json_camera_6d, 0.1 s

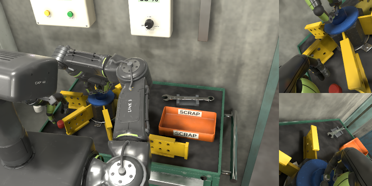R -151 3 1143, 6 78 63, 97 -20 16, 5, tips 18 32 106, 18 61 108, 6 44 67, -10 41 59, -22 40 54. L -307 88 1129, 6 78 62, -41 59 -70, 42, tips 15 -18 124, 24 -76 125, 6 -75 125, -10 -40 66, -22 -39 59. Base. Camera 1762, -6 -79 -62
{"right": {"position": [-0.151, 0.003, 1.143], "rotation": [-0.253, -0.596, 0.762, 0.966, -0.202, 0.162], "gripper": 0.005, "thumb": [0.018, 0.032, 0.106], "index": [0.018, 0.061, 0.108], "middle": [0.006, 0.044, 0.067], "ring": [-0.010, 0.041, 0.059], "little": [-0.022, 0.040, 0.054]}, "left": {"position": [-0.307, 0.088, 1.129], "rotation": [0.910, 0.213, -0.356, -0.410, 0.586, -0.699], "gripper": 0.042, "thumb": [0.015, -0.018, 0.124], "index": [0.024, -0.076, 0.125], "middle": [0.006, -0.075, 0.125], "ring": [-0.010, -0.040, 0.066], "little": [-0.022, -0.039, 0.059]}, "base": [0.000, 0.000, 0.000]}

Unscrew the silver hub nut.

{"right": {"position": [-0.150, 0.002, 1.143], "rotation": [-0.558, -0.496, 0.665, 0.828, -0.384, 0.408], "gripper": 0.003, "thumb": [0.018, 0.034, 0.105], "index": [0.019, 0.057, 0.107], "middle": [0.006, 0.044, 0.069], "ring": [-0.010, 0.041, 0.061], "little": [-0.021, 0.040, 0.055]}, "left": {"position": [-0.307, 0.088, 1.129], "rotation": [0.910, 0.214, -0.355, -0.410, 0.586, -0.698], "gripper": 0.042, "thumb": [0.015, -0.019, 0.124], "index": [0.024, -0.075, 0.125], "middle": [0.006, -0.075, 0.125], "ring": [-0.010, -0.040, 0.066], "little": [-0.022, -0.040, 0.059]}, "base": [0.000, 0.000, 0.000]}
